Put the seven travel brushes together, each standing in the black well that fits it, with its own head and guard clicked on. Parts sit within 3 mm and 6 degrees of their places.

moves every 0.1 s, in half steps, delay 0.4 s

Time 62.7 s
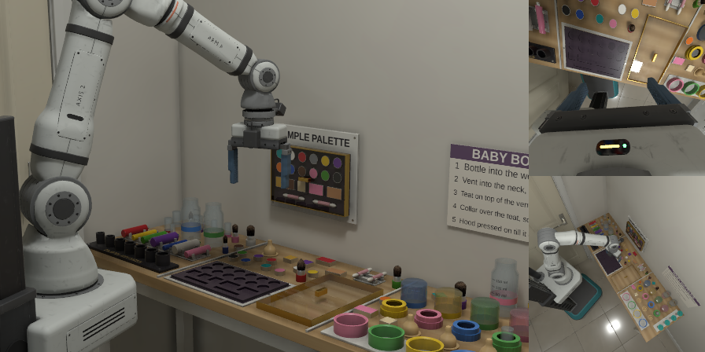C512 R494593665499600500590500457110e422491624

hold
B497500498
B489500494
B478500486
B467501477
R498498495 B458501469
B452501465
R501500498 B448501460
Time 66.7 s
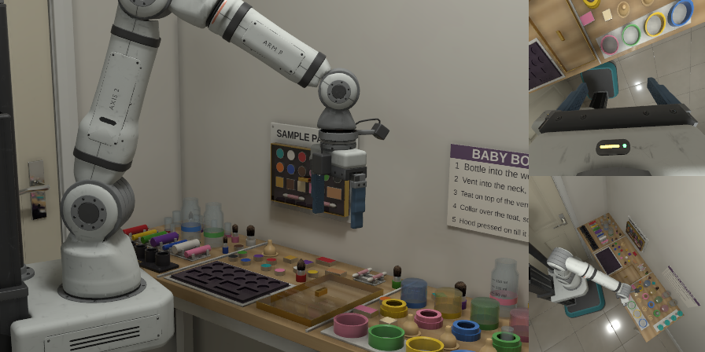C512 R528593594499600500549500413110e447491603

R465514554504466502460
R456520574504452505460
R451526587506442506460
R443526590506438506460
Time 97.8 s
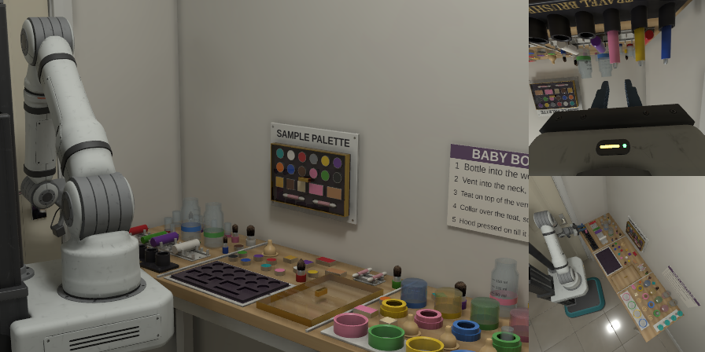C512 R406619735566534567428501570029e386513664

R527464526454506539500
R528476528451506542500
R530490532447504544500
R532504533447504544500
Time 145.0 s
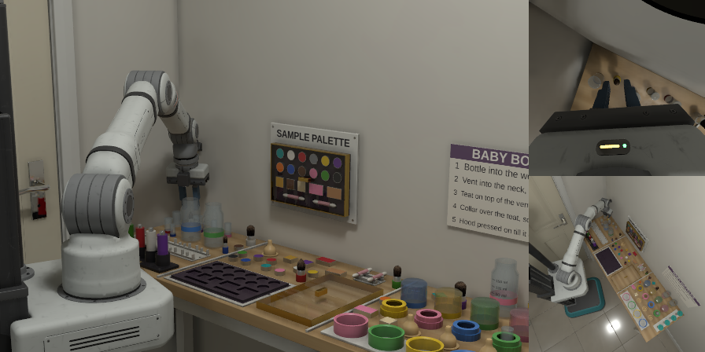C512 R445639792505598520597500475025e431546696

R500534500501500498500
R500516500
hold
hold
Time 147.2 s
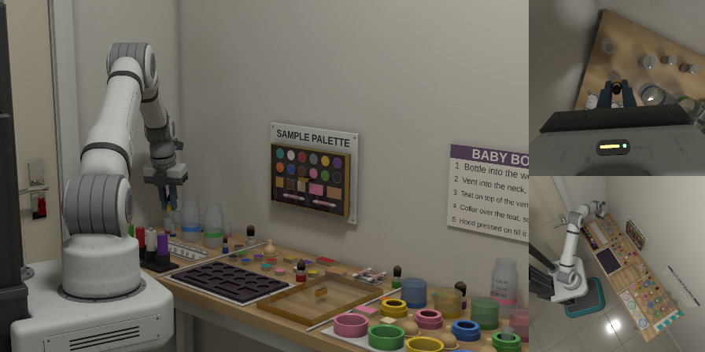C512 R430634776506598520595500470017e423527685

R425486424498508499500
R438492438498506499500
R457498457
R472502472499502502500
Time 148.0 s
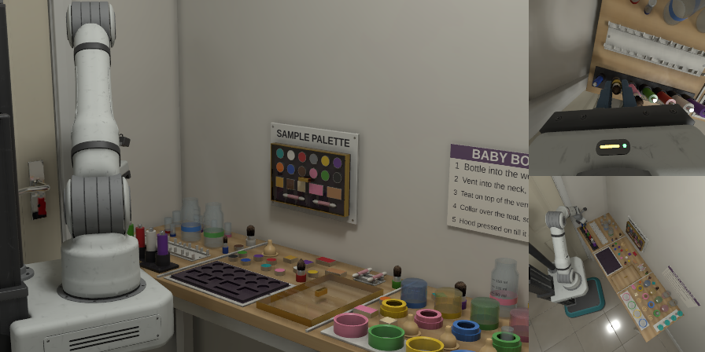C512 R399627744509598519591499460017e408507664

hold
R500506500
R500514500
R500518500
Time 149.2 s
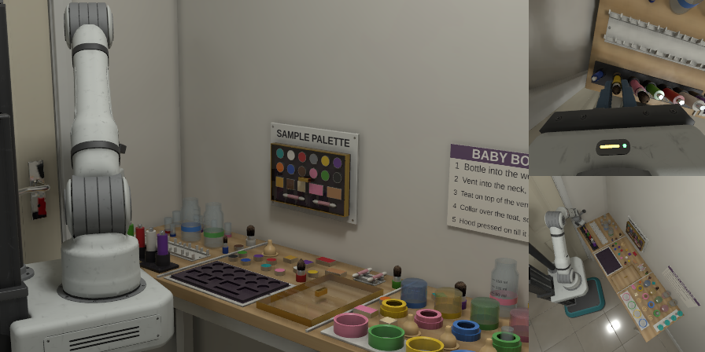C512 R397631742509598519591500459017e406508666

R502502501497500501511
R500500500
hold
R500498500
hold
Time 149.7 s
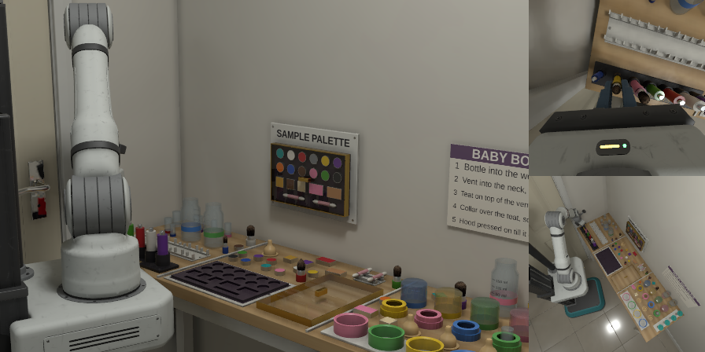C512 R397631742509598519591500459017e406508665

hold
hold
hold
R500480500
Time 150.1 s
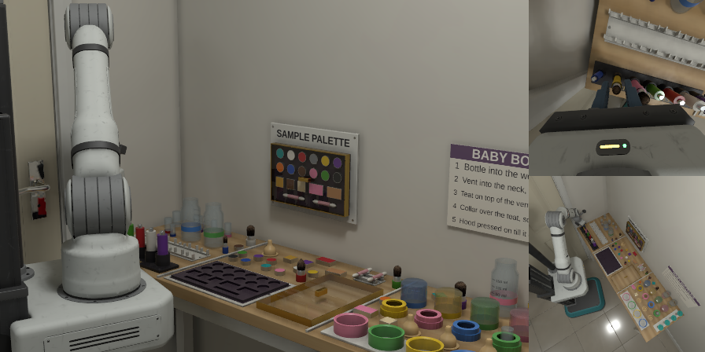C512 R397631742509598518591500459028e406508666

R500458500
R501442498
R504442497
R520454497500492500500
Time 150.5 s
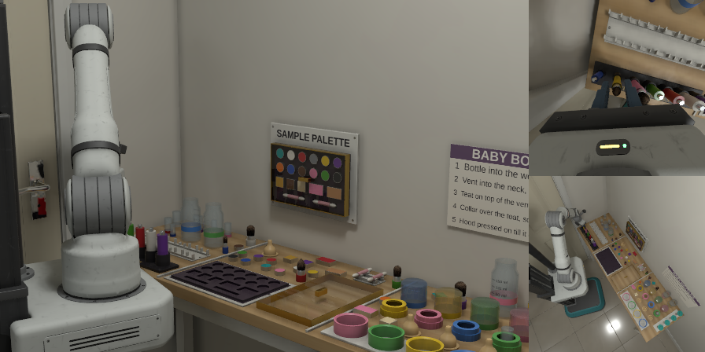C512 R397631742509598518591500459028e407508666

R544470494500480500500
R580488490500466500500
R606498488500456500500
R624506484500448500500
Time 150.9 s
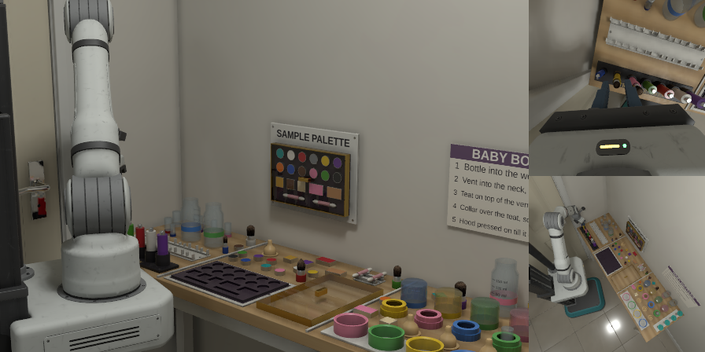C512 R398621742508598519591500459028e408504660

R629510483501444498500
R631516484501442498500
R631518484499442497500
R629520483498442499500
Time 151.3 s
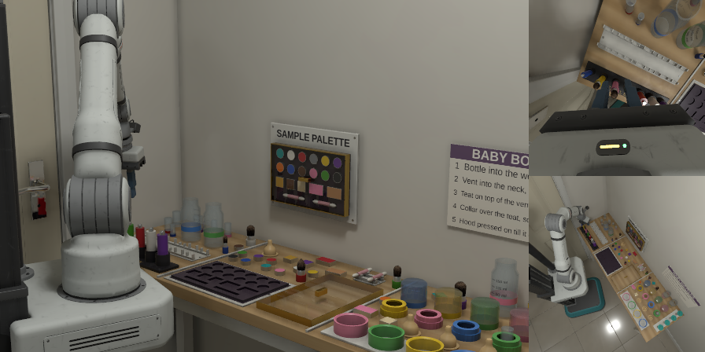C512 R415617740503598520599500484028e419501655

R627524484500442500500
R623534486501442498500
R616546487501444498500
R590558489499452497500
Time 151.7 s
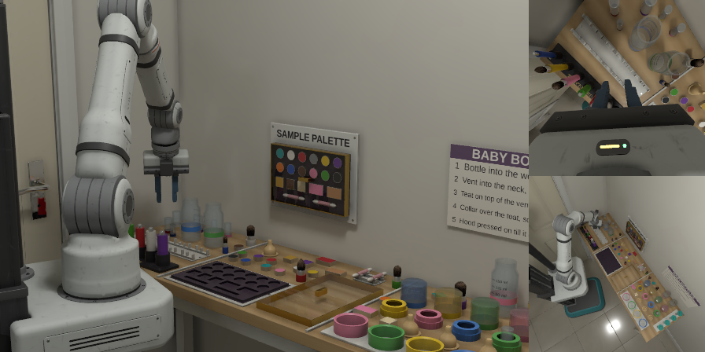C512 R439620737496598520598501519028e429501656

R562566490499460497500
R530558495501474498500
R512542499500486500500
R503522499
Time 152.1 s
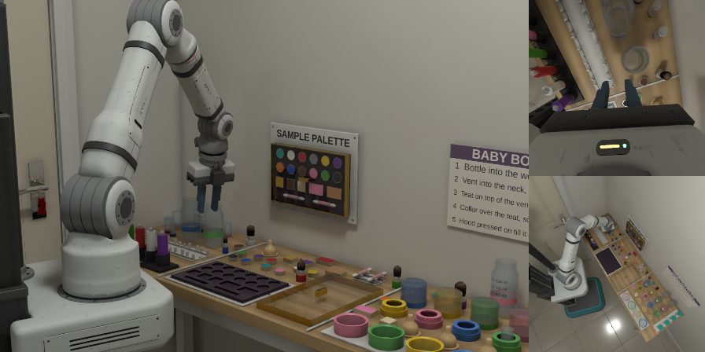C512 R464626734487598517583501556028e443507660

hold
R498500499
hold
hold
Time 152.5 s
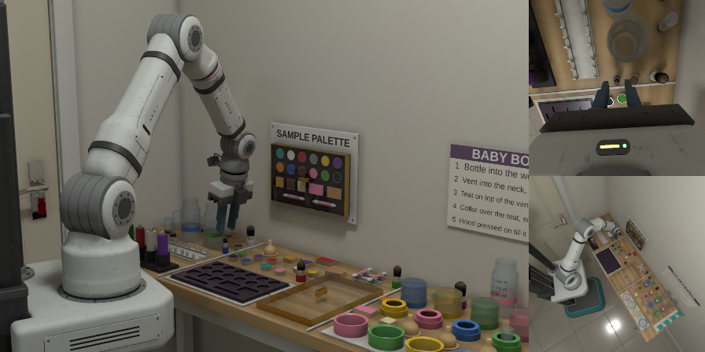C512 R472639733484598514570501572028e451515667

hold
R498512499501500498500
R498528499
R498546499
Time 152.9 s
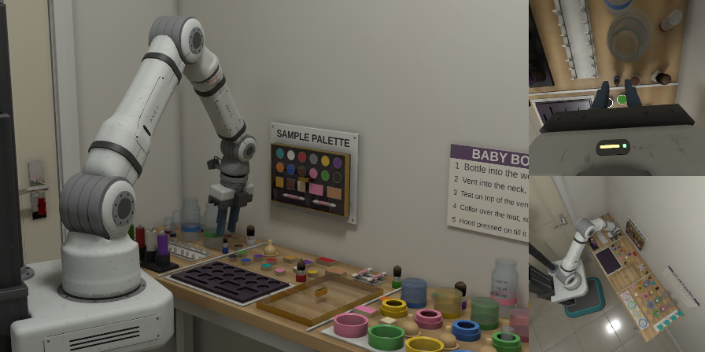C512 R472639733484598514570501572028e451515667

R499552502
R500544500
R500530500
R500514500
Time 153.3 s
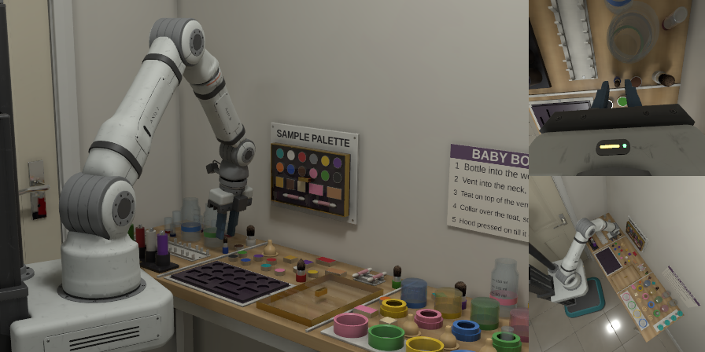C512 R472644733485598514570500572028e452517669

hold
hold
R498498499500500500472
hold
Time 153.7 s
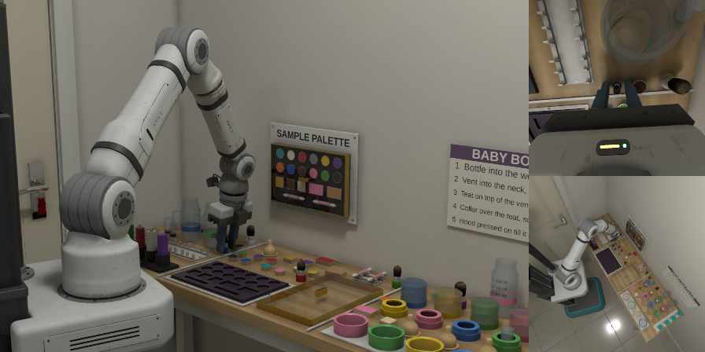C512 R472651733485598514570500572028e454521672

R500500500
hold
hold
hold
hold
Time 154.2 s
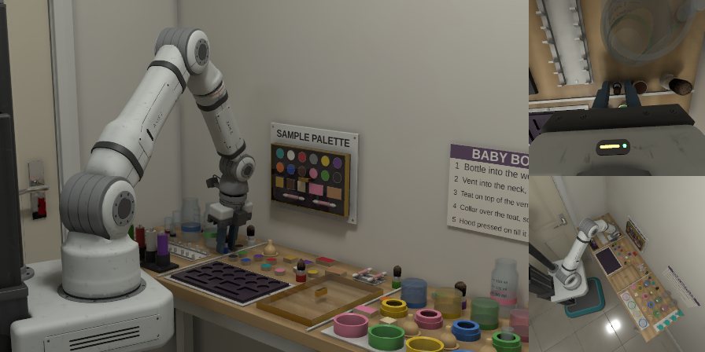C512 R472651733485598514570500572017e454521672

hold
R500480500
R500456500
R496422500
R487400502
R462388507
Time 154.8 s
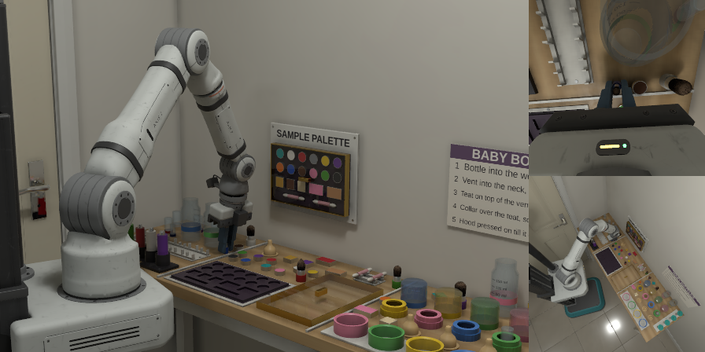C512 R472651733485598514570500572015e454521672

R433392512
R404414519
R385436525
R372460527
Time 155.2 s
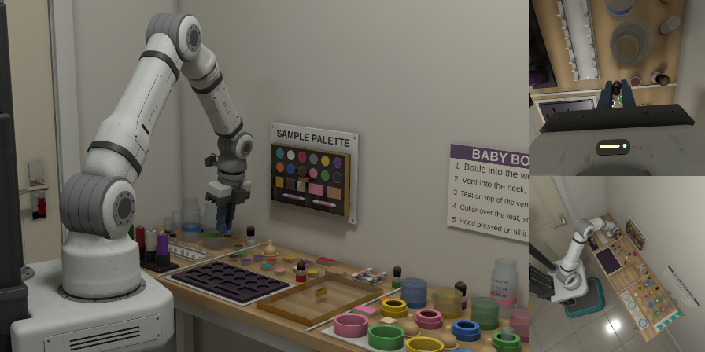C512 R470634733485598514570500572015e450514666

R368474527
R366482526
R365486528
R365490528
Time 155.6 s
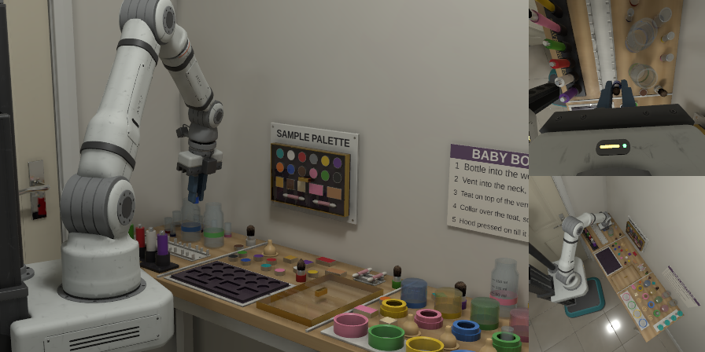C512 R450618738486598514570500572015e438505659

R365496528
R368506527
R373520525
R398540521
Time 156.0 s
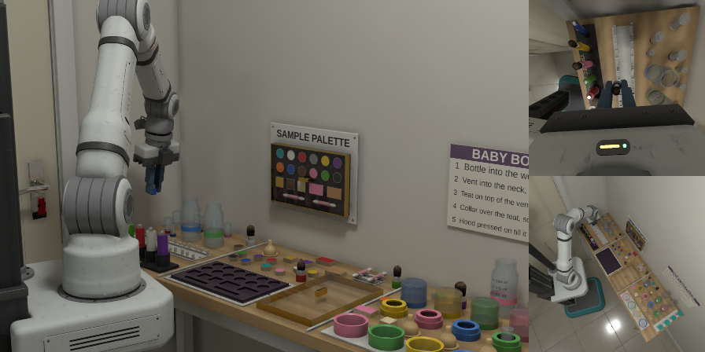C512 R422614743486598514570500572015e426503659

R431554515
R466552509
R489538503
R498520499
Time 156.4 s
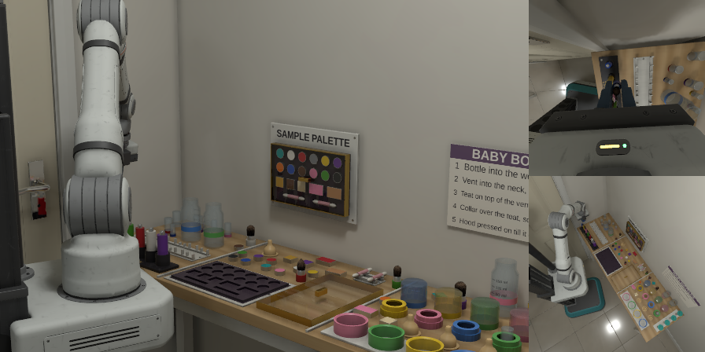C512 R394618748486598514570500572015e412507665

hold
hold
hold
R502500501
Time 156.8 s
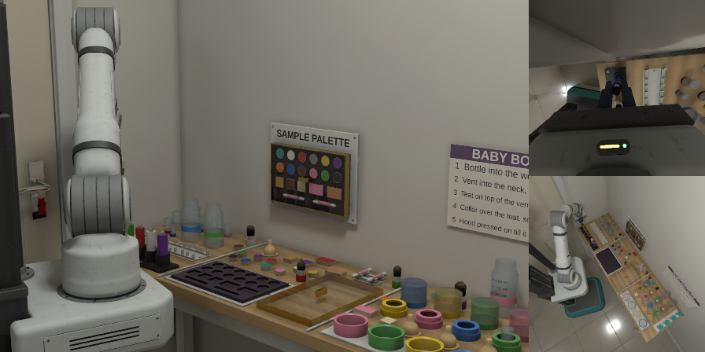C512 R389626749485598514570500572015e409511669

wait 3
R501506498
R503514499
R503518499
R502518501
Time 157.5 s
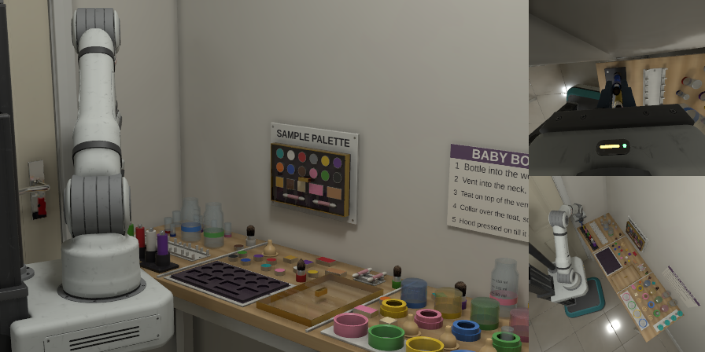C512 R389626749485598514570500572015e409511669

R500516500
R500520500
R500524500
R500524500
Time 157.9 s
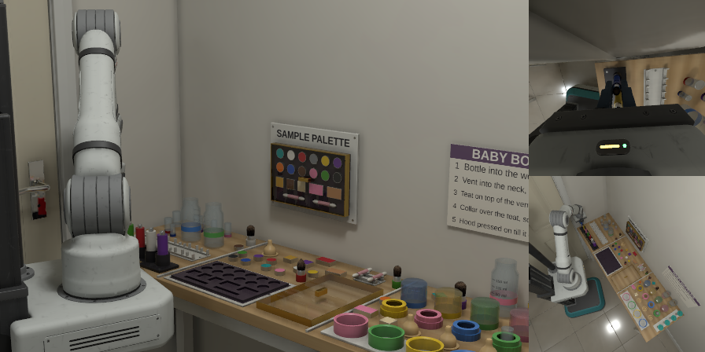C512 R390629749485598514570500572015e409512670

R501522498
hold
hold
R501510498
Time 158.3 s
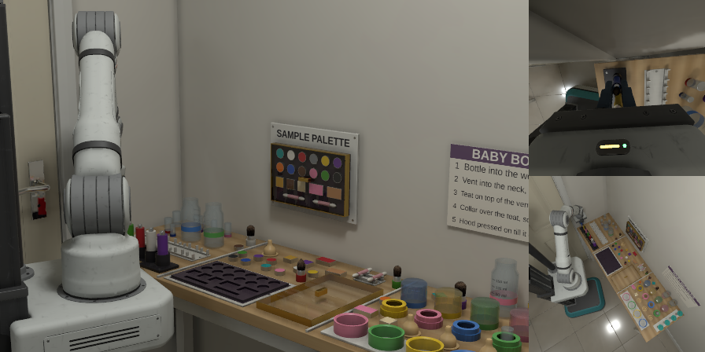C512 R390630749485598515570500572015e409513671

R501502498498500499512
R500498500
hold
hold
hold
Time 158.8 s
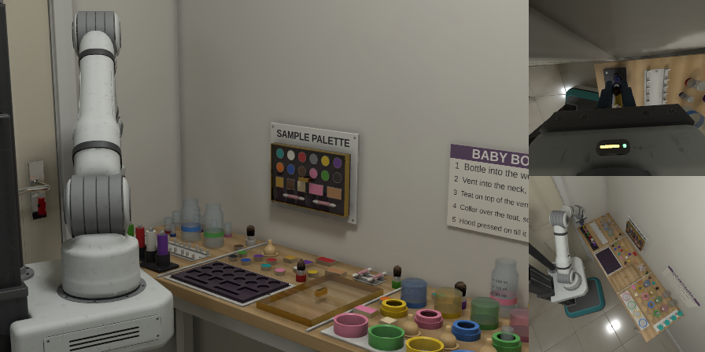C512 R390630749485598515570500572015e409512671

hold
R500480500
R502458501
R507428499500504500500
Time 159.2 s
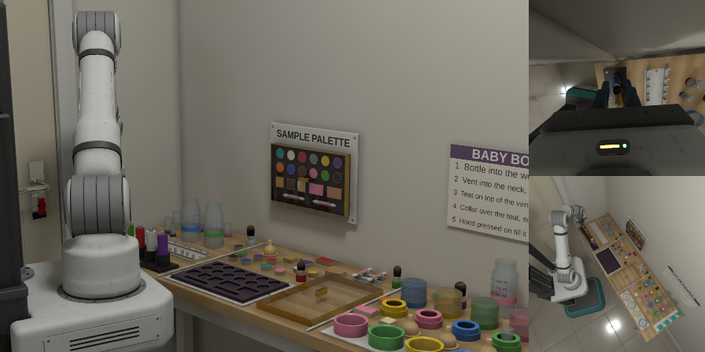C512 R390630749485598514570500572027e409512671

R519412499500510500500
R544412498500522500500
R572428497500536500505
R598454500500548500500
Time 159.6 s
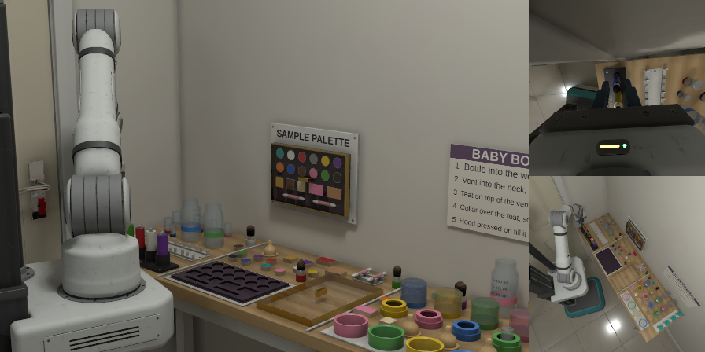C512 R390626750485598514570500572027e410511669

R611478500500554500500
R618496500500558500500
R621508499500558500500
R621514499498558499500
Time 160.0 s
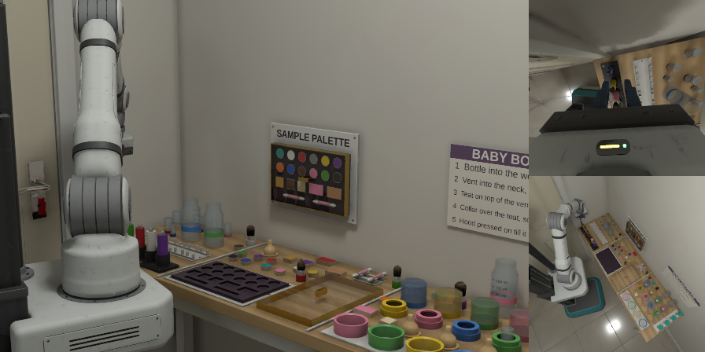C512 R400608749488598517582500557027e416503659

R620520500498556499500
R620524500500556500500
R621526499501556498500
R621526499501556498500
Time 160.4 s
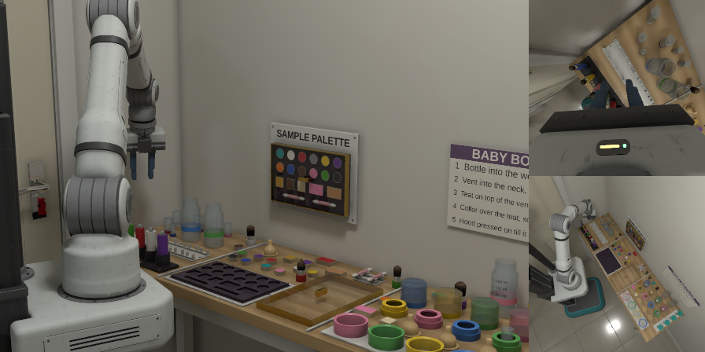C512 R422607749495598520597500525032e422502658

R620530500500556500500
R620534500500556500500
R616538499498556499500
R610548498499556497500
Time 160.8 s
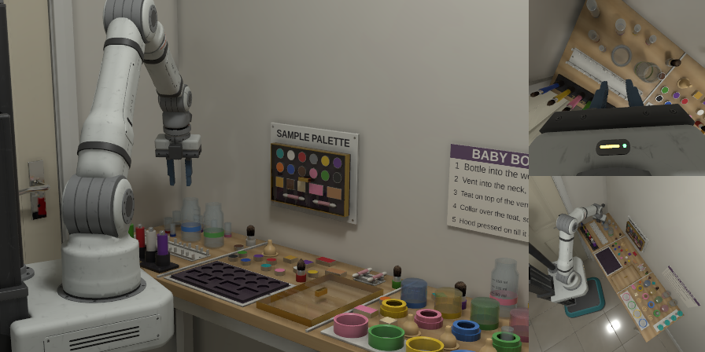C512 R449613749504598520598500480032e432505661

R600558499501554498500
R577566500501546498500
R550568500500536500500
R523556499500522500500
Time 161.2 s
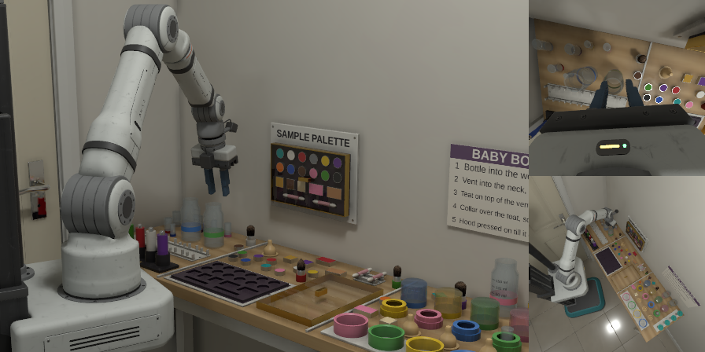C512 R473620749511598516582500443032e442512667

R507540499501512498500
R500520500
hold
R500500500500500500500
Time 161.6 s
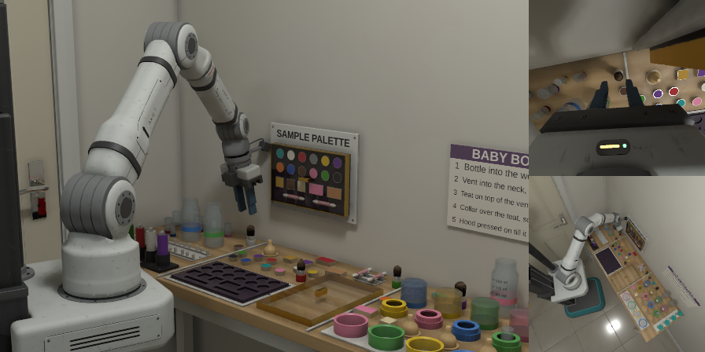C512 R487632749516598512563500422032e448519673

hold
hold
hold
R497514501
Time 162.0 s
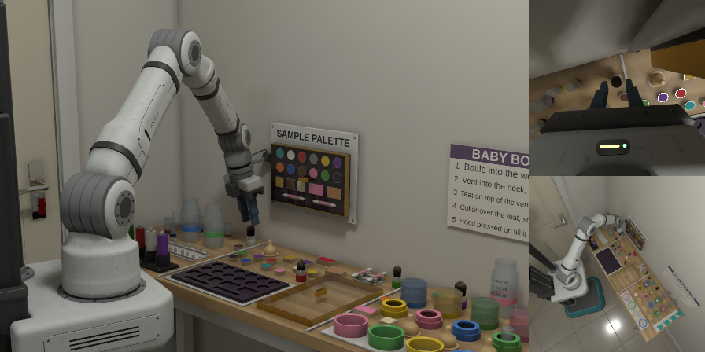C512 R488637749517598512559499419032e449522675

R497530501
R498548499499500502500
R498552499
R500546500
R500532500
R500516500
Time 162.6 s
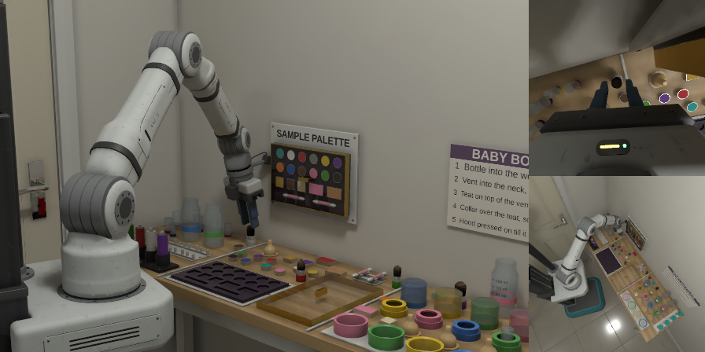C512 R488640749517598512559499419032e450523676

hold
hold
R500498500500500500484
hold
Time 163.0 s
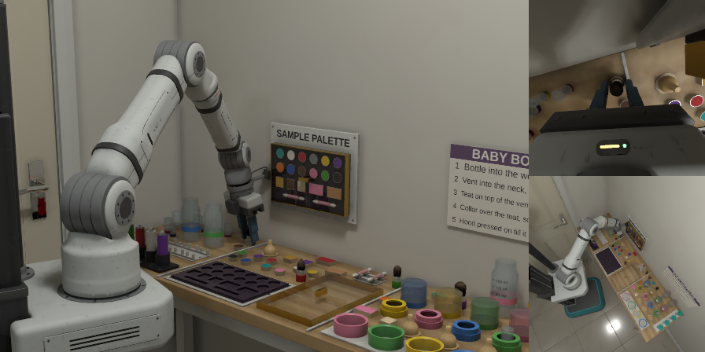C512 R488649749516598511559500419032e451528680

hold
hold
hold
hold
hold
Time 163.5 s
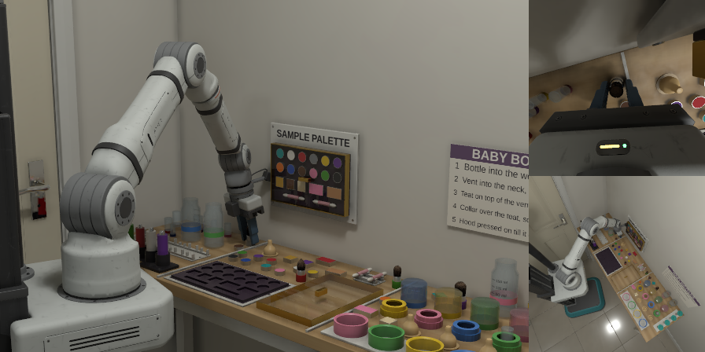C512 R488650749516598511559500419027e451529680

hold
R500478500
R498452499
R493414496
R483392489500502500500
R456390472500504500500
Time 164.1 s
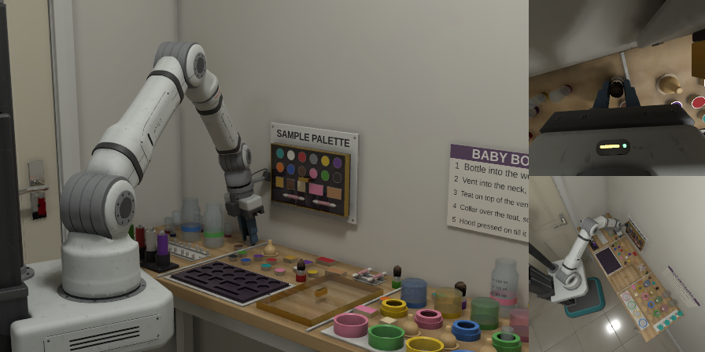C512 R488650749516598511559500419025e451529680

R427408454500506500500
R400440437500508500500
R384468429499510502500
R377494425497510501500
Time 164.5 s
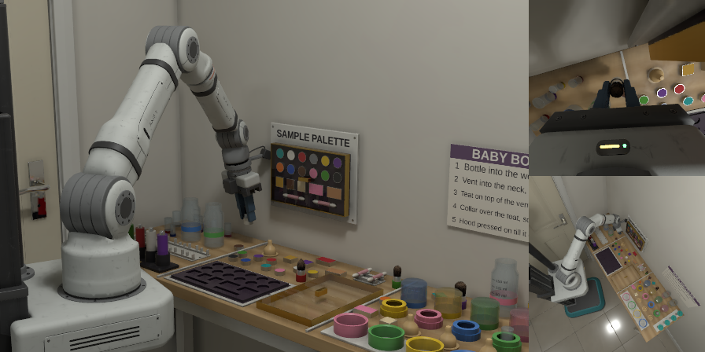C512 R486632748516598512558500419025e448520674

R375508424497510501500
R378516423499510502500
R379516424499510502500
R391516433499510502500
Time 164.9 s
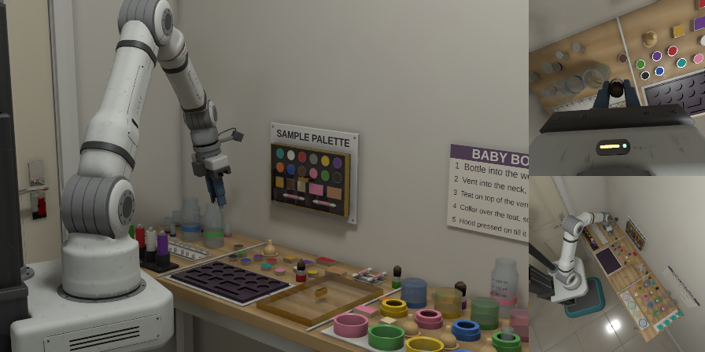C512 R462621733517598510552500415025e433503658

R408514444499508502500
R435510461499506502500
R458506473
R480504487500502500500
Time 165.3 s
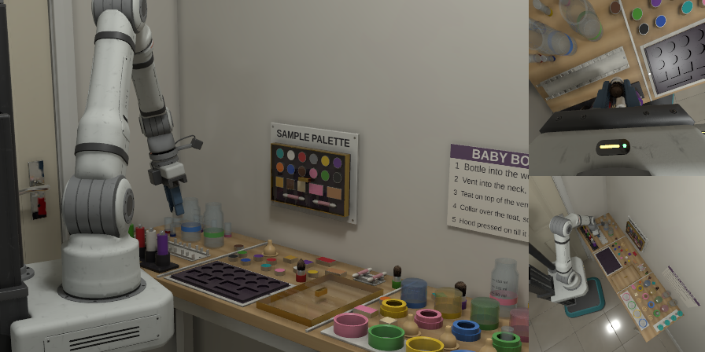C512 R438624718518598509546499411025e423498650

R491502495
hold
hold
hold
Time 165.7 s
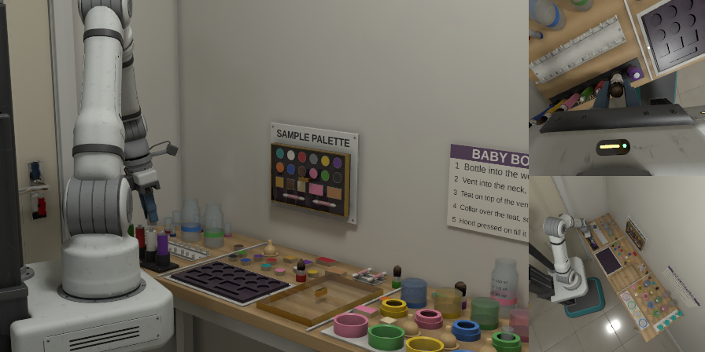C512 R428625712518598508544499410025e419496647

R502508501
R501514503
R499518502
R500516500
R501516498
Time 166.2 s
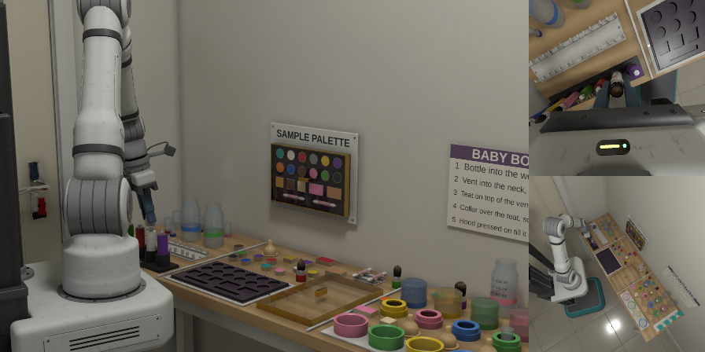C512 R428625712518598508544499410025e419496647

R500520500
R500524500499500502500
R500524500
hold
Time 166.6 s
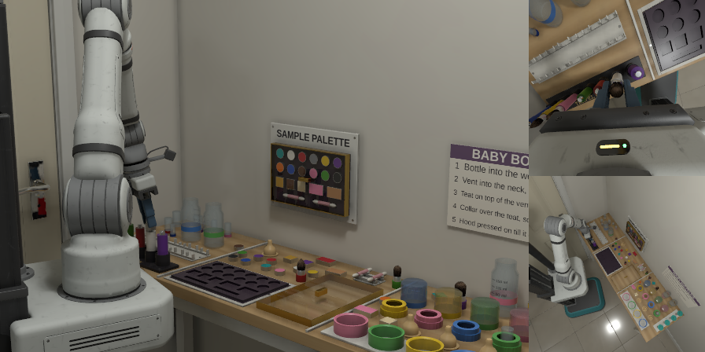C512 R428628712519598508544499410025e418497649

hold
R500512500
R500502500499500502512
R500500500
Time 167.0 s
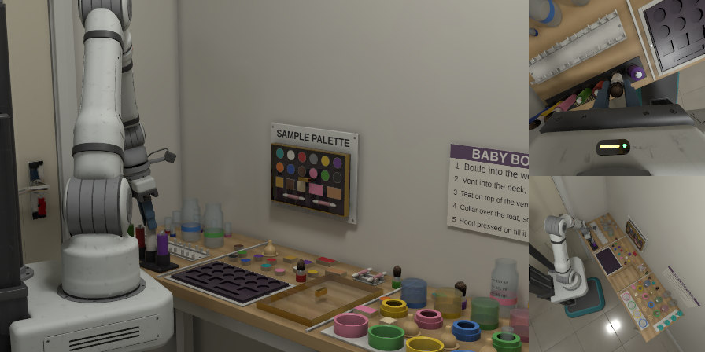C512 R428629712519598509544500410025e418498650

hold
hold
R500498500
hold
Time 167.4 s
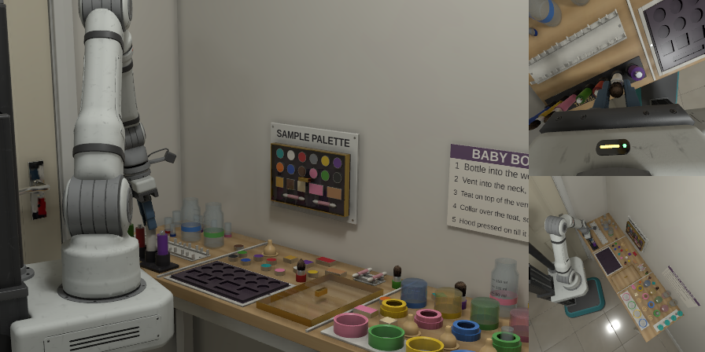C512 R428629712518598509544500410025e418498650

hold
hold
hold
hold
